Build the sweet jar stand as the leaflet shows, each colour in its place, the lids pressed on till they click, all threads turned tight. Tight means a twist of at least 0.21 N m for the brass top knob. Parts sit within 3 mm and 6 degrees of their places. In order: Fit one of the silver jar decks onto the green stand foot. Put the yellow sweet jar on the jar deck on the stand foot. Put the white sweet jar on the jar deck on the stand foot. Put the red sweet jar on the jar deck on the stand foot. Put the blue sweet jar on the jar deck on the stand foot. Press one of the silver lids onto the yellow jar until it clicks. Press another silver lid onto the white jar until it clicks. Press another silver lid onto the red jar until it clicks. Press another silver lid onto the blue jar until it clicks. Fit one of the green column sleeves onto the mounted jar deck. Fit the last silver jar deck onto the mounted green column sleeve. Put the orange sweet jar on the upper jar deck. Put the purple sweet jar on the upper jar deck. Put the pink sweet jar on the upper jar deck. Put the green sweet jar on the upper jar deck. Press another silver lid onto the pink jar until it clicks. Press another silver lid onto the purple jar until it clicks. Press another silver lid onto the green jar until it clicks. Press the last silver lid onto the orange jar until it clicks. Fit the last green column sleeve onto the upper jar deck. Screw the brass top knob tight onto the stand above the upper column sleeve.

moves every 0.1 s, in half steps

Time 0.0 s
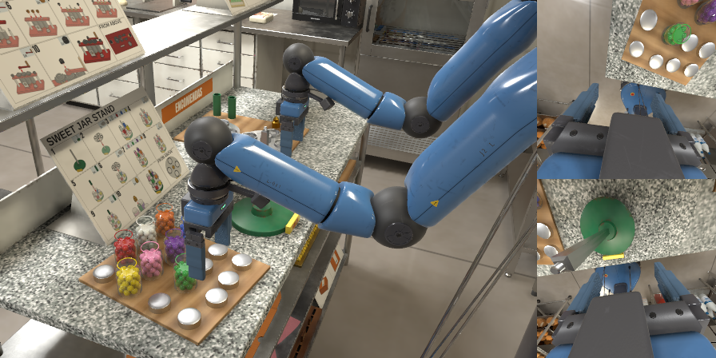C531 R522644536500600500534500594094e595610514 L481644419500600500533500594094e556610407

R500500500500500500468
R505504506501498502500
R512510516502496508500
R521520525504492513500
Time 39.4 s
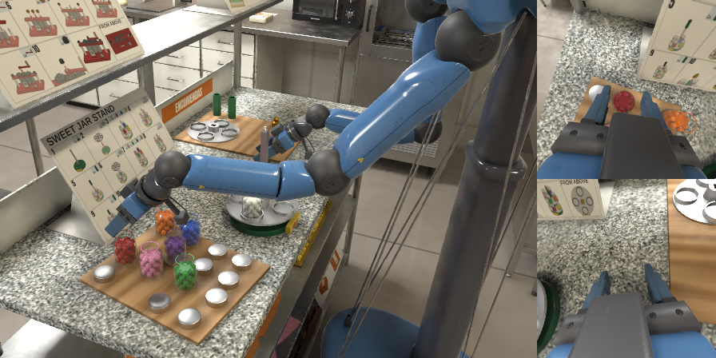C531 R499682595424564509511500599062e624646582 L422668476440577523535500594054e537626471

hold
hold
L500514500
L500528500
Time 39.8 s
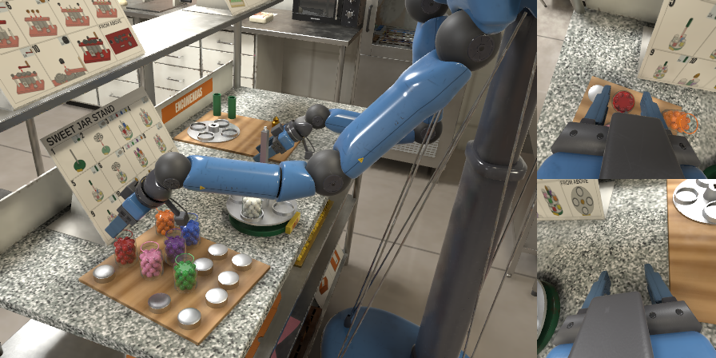C531 R499682596424564509511500599062e624646582 L422669476440577523535500594054e537626471

L500530500
L500524500
L500512500
hold
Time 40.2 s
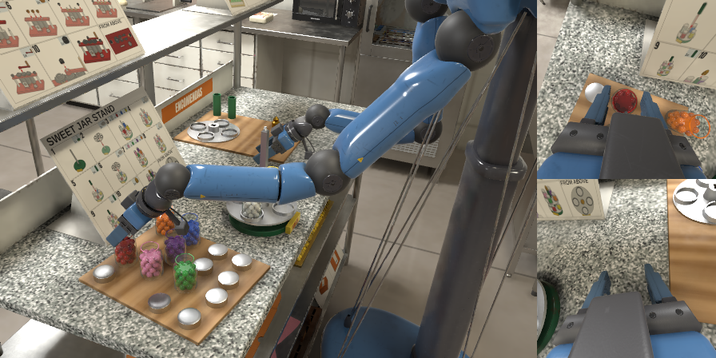C531 R499682595424564509511500599062e624646582 L422675476440577523535500594054e537626471

hold
L502500500500500500460
L502500500500500500460
L500498500500500500460
hold
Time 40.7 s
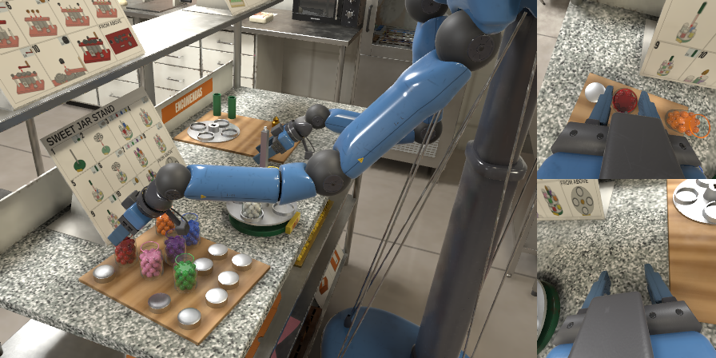C531 R499682596424564509511500599062e624646582 L422675476440577523535500594039e537626471

L500500500500500500461
hold
L502490502
L502472502
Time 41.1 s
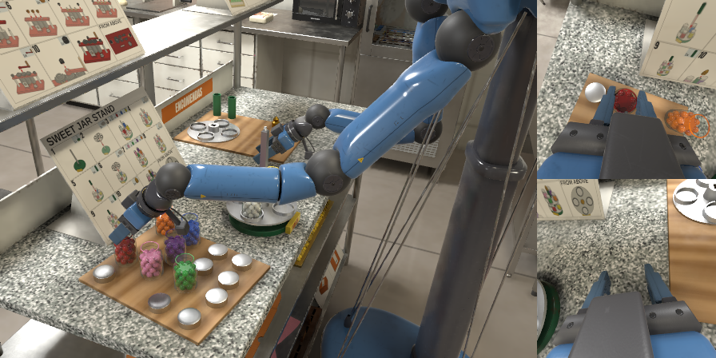C531 R499682596424564509511500599062e624646582 L422675476440577523535500594038e537626471

L506452507500502500500
L516438515500504500500
L533434529500504500500
L549434542500506500500
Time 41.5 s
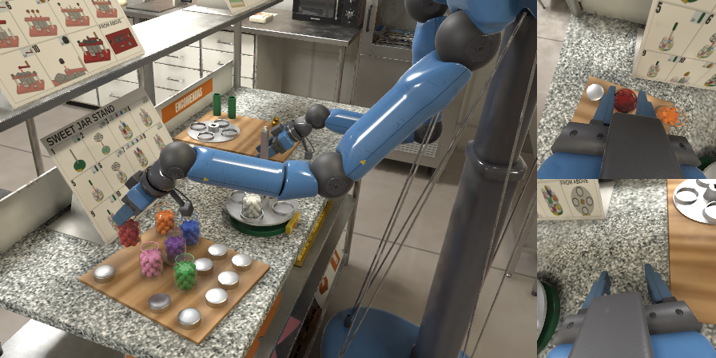C531 R499682595424564509511500599062e624646582 L426662480440577524537500593038e540629472

L563440549500508500500
L573448549500508500500
L578458546500510500500
L584464542502510500500
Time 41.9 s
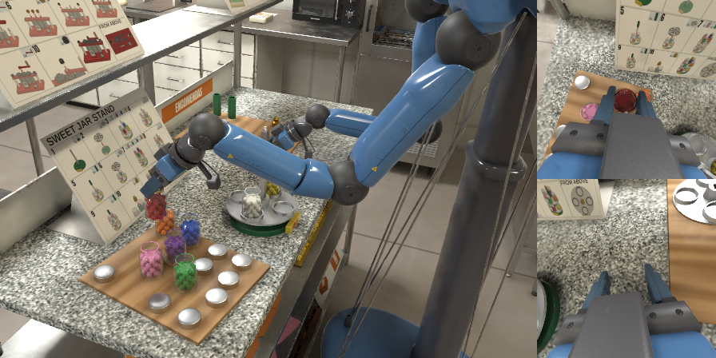C531 R499682596424564509511500599062e624646582 L442651490442577527543501590038e550635476

L589470539502508500500
L592474536500508500500
L593476538500510500500
L593480538500510500500
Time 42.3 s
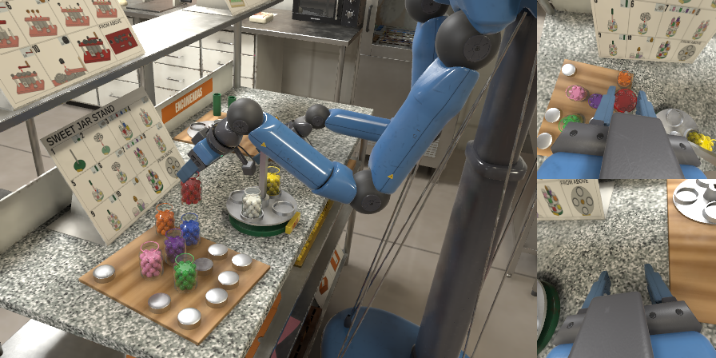C531 R499682595424564509511500599062e624646582 L459645497443576530547500588038e563641478

L594482536500508500500
L594484536502508498500
L594486536502508498500
L596488533500508500500
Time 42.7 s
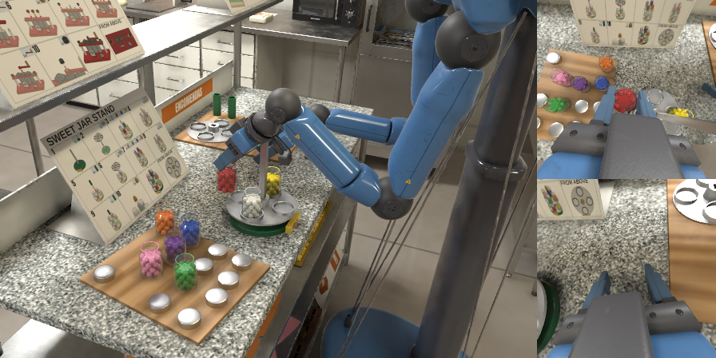C531 R499682596424564509511500599062e624646582 L482641506445577534553500585038e577645479

L594494534500508500500
L594502536500508500500
L589514539502508500500
L577530542
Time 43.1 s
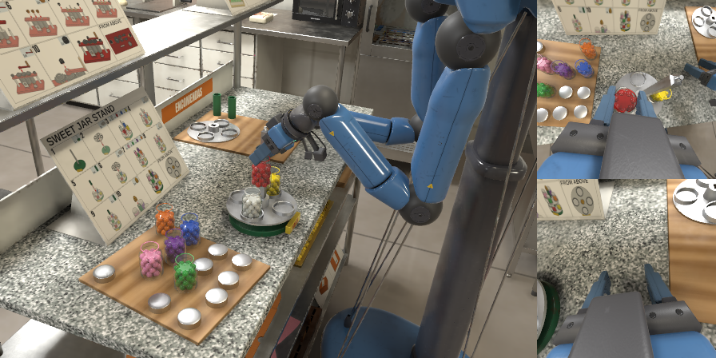C531 R499682596424564509511500599062e624646582 L503641514447576537557500582038e594647477

L565546541
L552558539500502500500
L538560532
L524554525
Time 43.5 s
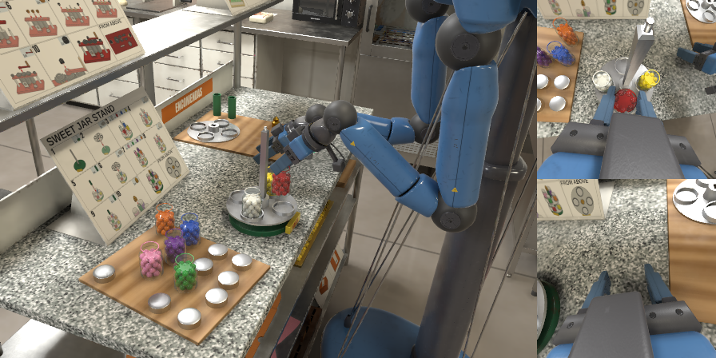C531 R499682596424564509511500599062e624646582 L514653522447576537558500581038e609646470

L514544515
L508532508
L503518503
L502506500
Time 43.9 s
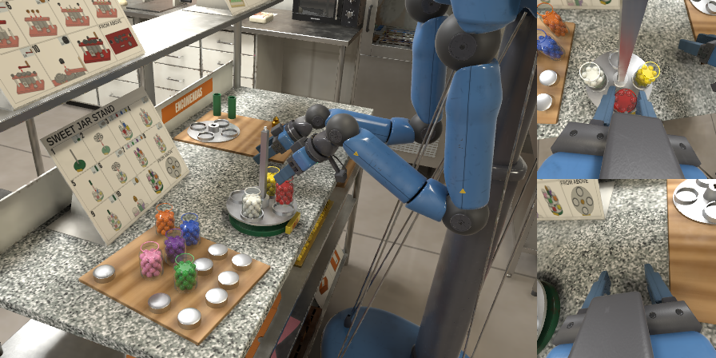C531 R499682595424564509511500599062e624646582 L516661525448576538558500581038e613645467

hold
hold
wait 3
L498500500
hold
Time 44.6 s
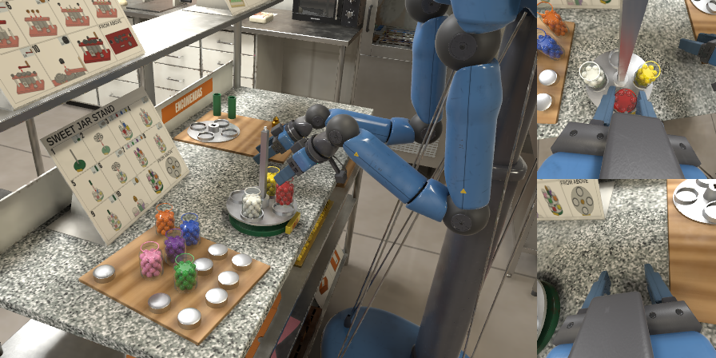C531 R499682596424564509511500599062e624646582 L516661525448576538558500581038e613645467

hold
L500498500
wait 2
L502504500
L502508500
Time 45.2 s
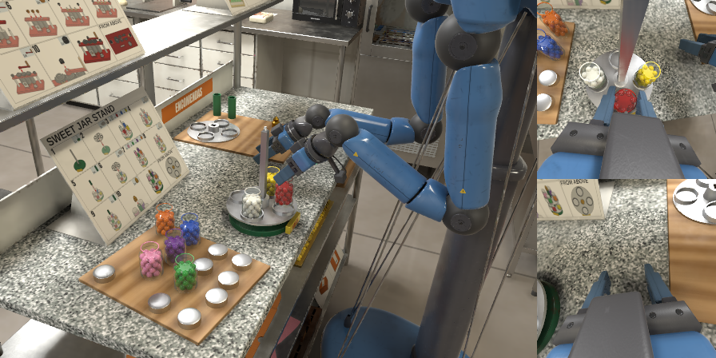C531 R499682596424564509511500599062e624646582 L516661525448576538558500581038e613645467

L502508500
L500508500
L500508500
L500508498
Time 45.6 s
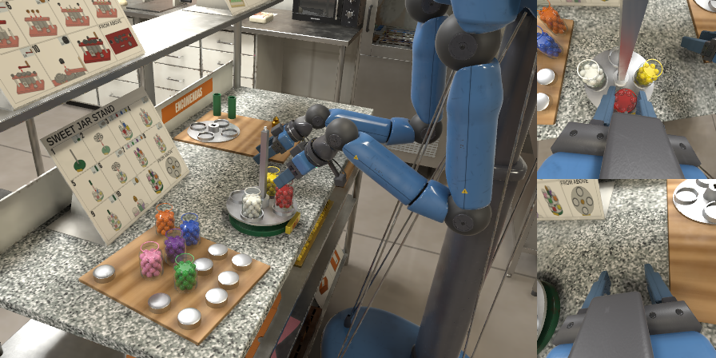C531 R499682596424564509511500599062e624646582 L516664525448576538558500581038e614645467

L500510500
L502510500
L502508500
L500508500
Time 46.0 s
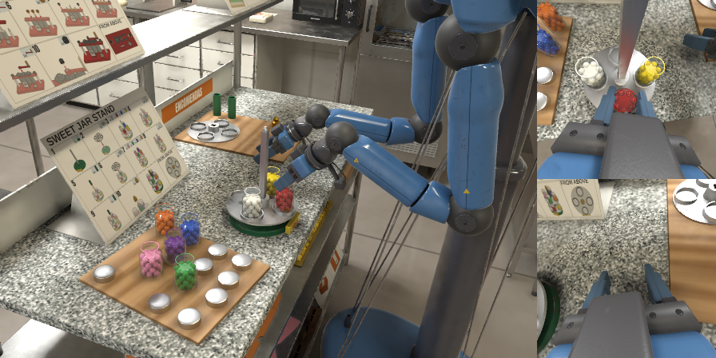C531 R499682595424564509511500599062e624646582 L517666525448576538558500581038e615645466

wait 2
L500500500
hold
L500500500500500498517
hold
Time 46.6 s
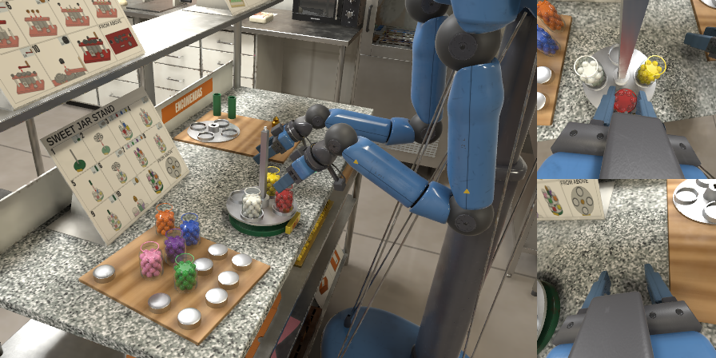C531 R499682596424564509511500599062e624646582 L516667525448577537558500581038e614645466

hold
hold
hold
hold
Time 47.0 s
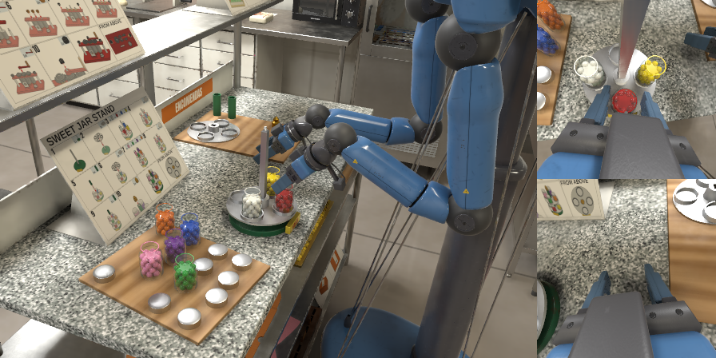C531 R499682596424564509511500599062e624646582 L516667525448577537558500581055e614645466

L502496500
L502482500
L501468496
L495460489500502502500
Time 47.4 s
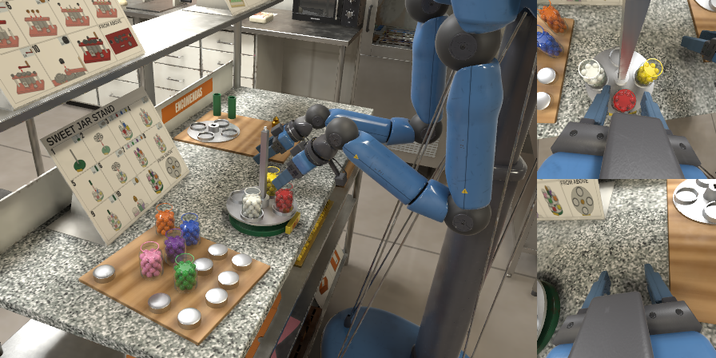C531 R499682596424564509511500599062e624646582 L517662524448577538559500581055e614645467

L487462480502504502500
L473474471502506502500
L456486461500506502500
L438492455501508504500
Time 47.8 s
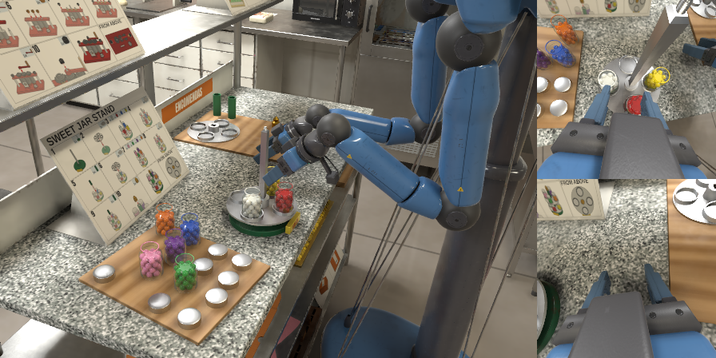C531 R499682596424564509511500599062e624646582 L509657517449576541562500578055e610646472

L424494454503510505500
L416498458503510505500
L411500463503510503500
L410504467503510503500
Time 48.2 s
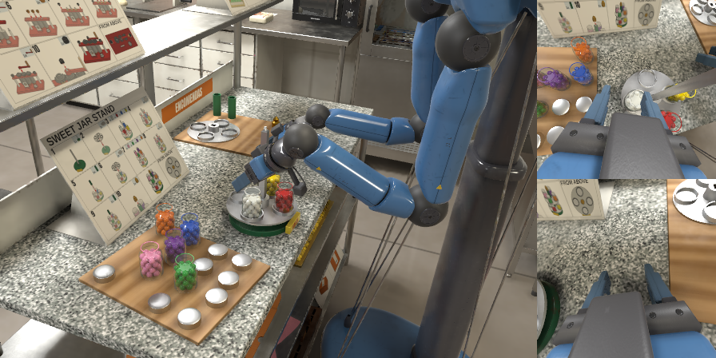C531 R499682596424564509511500599062e624646582 L493656508450573547568500573055e594647477

L411510469505510505500
L411516471505510505500
L412522473503510505500
L418522474503508503500
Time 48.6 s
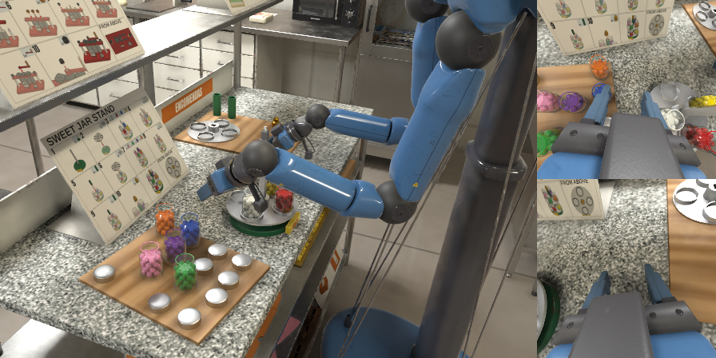C531 R499682595424564509511500599062e624646582 L470660501452569554575499566055e576645475

L427522476503506503500
L443526482503506503500
L460528487500504502500
L478526493
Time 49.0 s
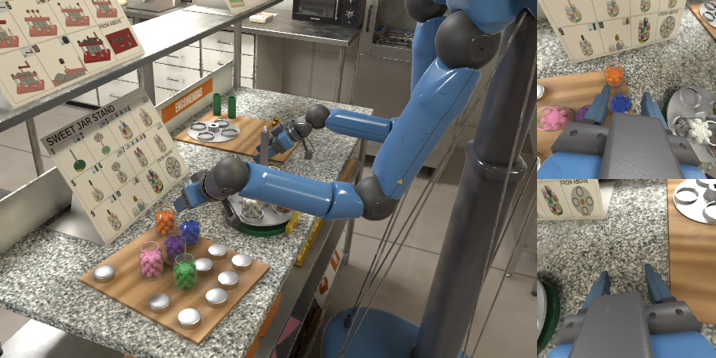C531 R499682595424564509511500599062e624646582 L458666497453567557577499563055e565642473

L491522498500500500500
hold
hold
hold
hold
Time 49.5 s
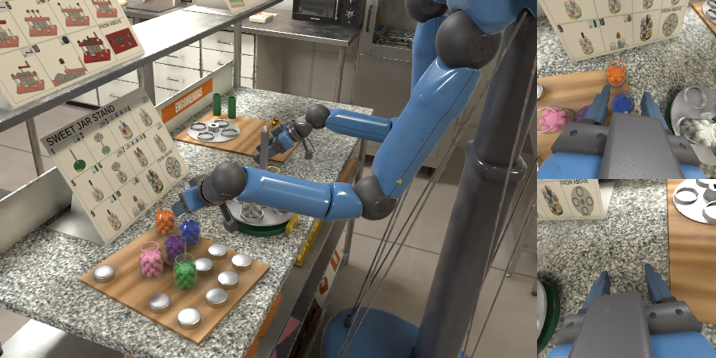C531 R499682596424564509511500599062e624646582 L458668497454567558577499563055e564642473

hold
L500516500500500502500
L500530500
L502530500
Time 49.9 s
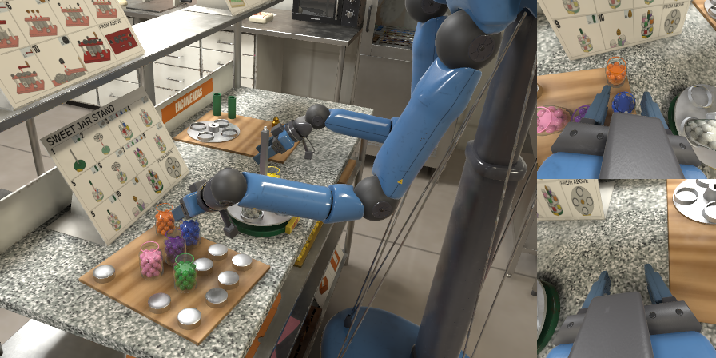C531 R499682596424564509511500599062e624646582 L458673497453567558578500563055e565642473

L502522500
L500512500
hold
hold
L500498500500500500460
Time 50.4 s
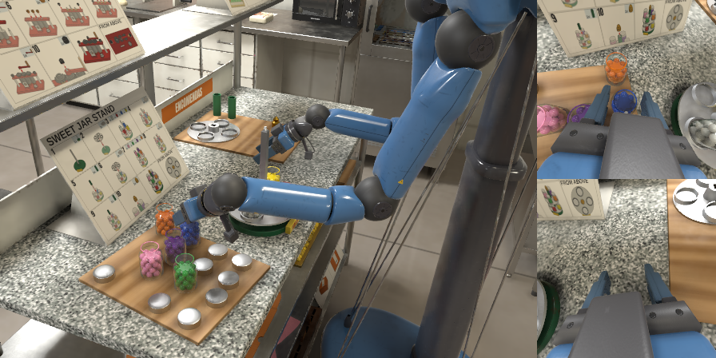C531 R499682596424564509511500599062e624646582 L458675497453567558577500563055e565642473

L500500500500500500460
L500500500500500500460
hold
L500498500500500500460
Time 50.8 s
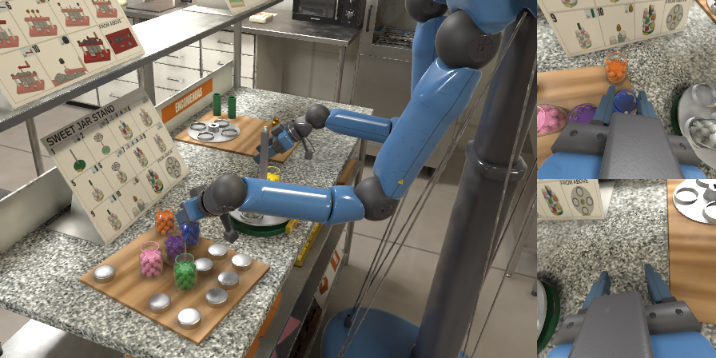C531 R499682596424564509511500599062e624646582 L458675497453567558577500563039e565642473

hold
L500496500
L502480500
L502462502500502500500
L509454510500506500500
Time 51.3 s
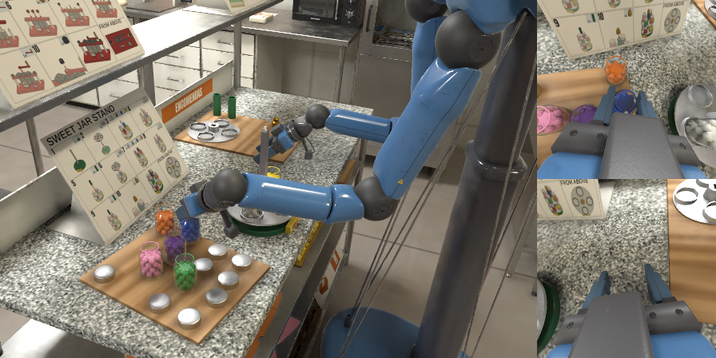C531 R499682595424564509511500599062e624646582 L458671497453567558578500563038e565642473

L516454523500512500500
L527464537500520500500
L536476549500528500500
L542482560500532500500
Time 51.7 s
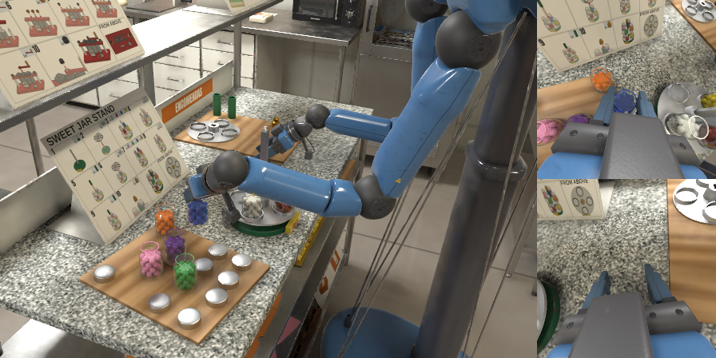C531 R499682596424564509511500599062e624646582 L464663505462567564586500551038e564642474

L548480565500536500500
L550478567500538500500
L550480567502538500500
L550484567502536500500
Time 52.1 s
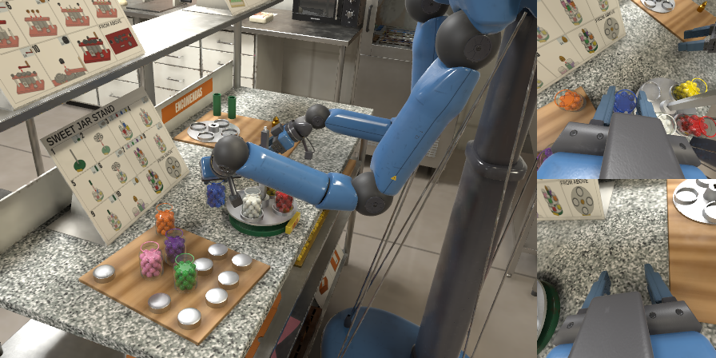C531 R499682596424564509511500599062e624646582 L473659518479567571596500529038e563641477

L548488565500536500500
L547490561500534500500
L543492554500530500500
L538502542500526500500
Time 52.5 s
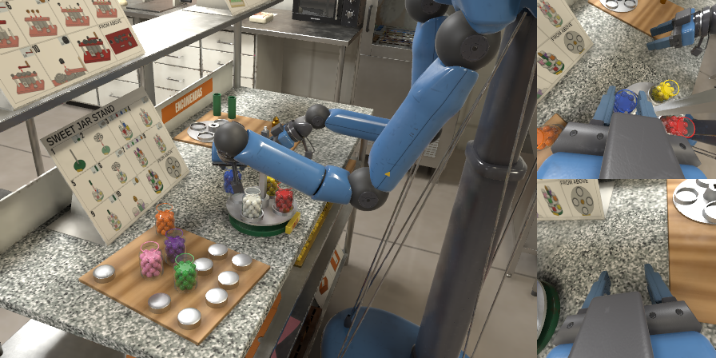C531 R499682596424564509511500599062e624646582 L485657533500567574600500500038e561641481

L530510532502520500500
L519516518502512500500
L510520506
L504514501
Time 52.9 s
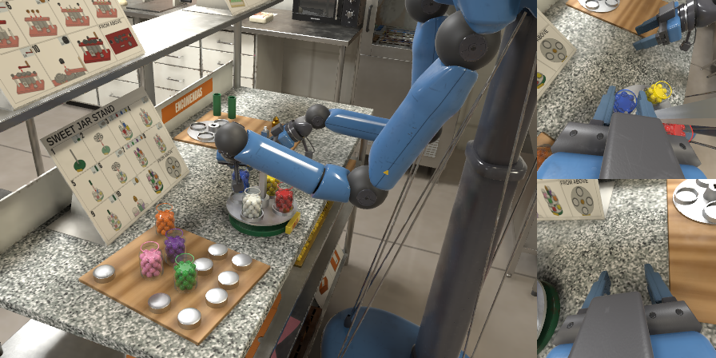C531 R499682596424564509511500599062e624646582 L489660538508567574599500490038e562641482

hold
hold
hold
L498502500
L498506500
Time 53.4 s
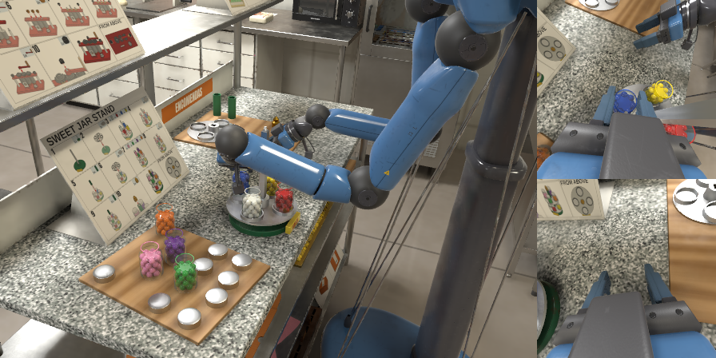C531 R499682596424564509511500599062e624646582 L489661538508567574599500490038e562641482

L500508500
L502510500
L502510500
L500508500
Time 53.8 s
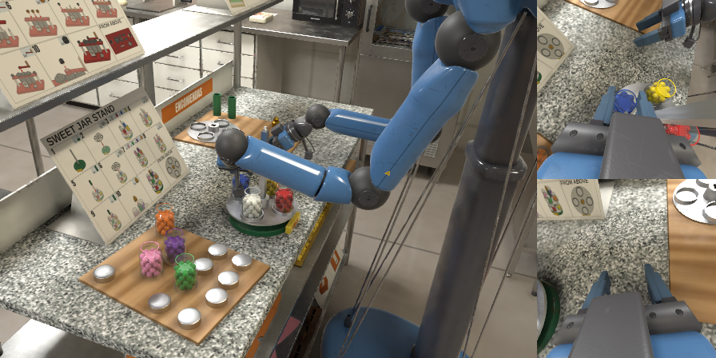C531 R499682596424564509511500599062e624646582 L489664538508567574599500490038e563641482

L500508500
L500508498
L500508498
L500506500
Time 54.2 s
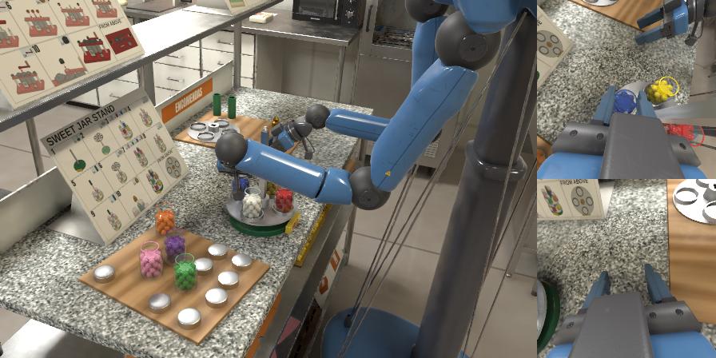C531 R499682596424564509511500599062e624646582 L489666538508567574599500490038e563641482

L500504500498500500500
hold
L500498500
hold
L500500500500500500516
hold
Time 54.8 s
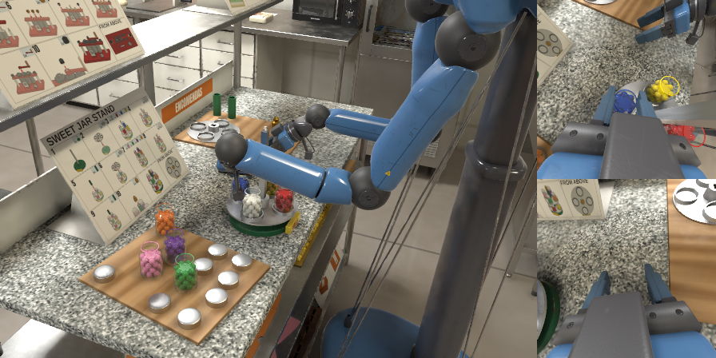C531 R499682596424564509511500599062e624646582 L489666538508567574599500490038e563641482

hold
hold
hold
hold
L502496500
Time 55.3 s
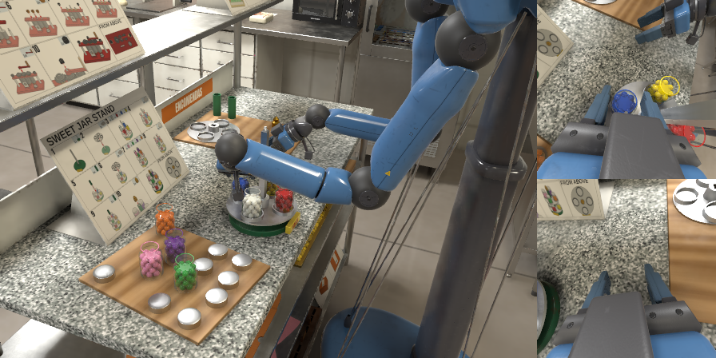C531 R499682596424564509511500599062e624646582 L489666538507567574599500490054e563641482

L502480498
L497466495500500502506
L489462486500498502500
L478468476500494500500
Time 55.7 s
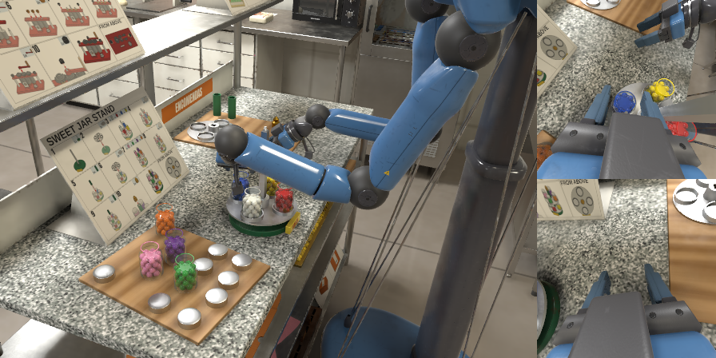C531 R499682596424564509511500599062e624646582 L489661537507567574600501490054e561641482

L464480461498486498500
L455496447496482499500
L458504432496478499500
L469506419496476499500
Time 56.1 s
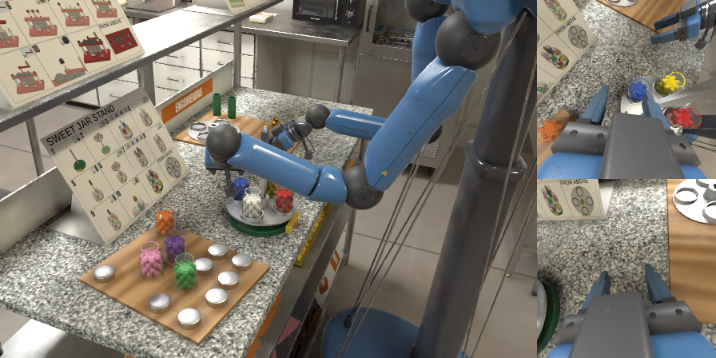C531 R499682596424564509511500599062e624646582 L479658525497569572600500504060e558639478

L487512409494474501500
L503520405494474501500
L516532410494474499500
L526542416493472497500
